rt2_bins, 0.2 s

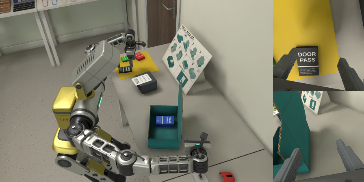R 593 -173 179, -1 93 -37, 100 2 0, 66. L 214 523 93, 0 0 -100, -6 -100 0, 75. Base. Camera 461 -965 1187, -11 73 -67, 99 10 -6

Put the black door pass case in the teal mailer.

0 128 128 128 128 128 128 103 113 139 124 128 127 156 80 128 128 128
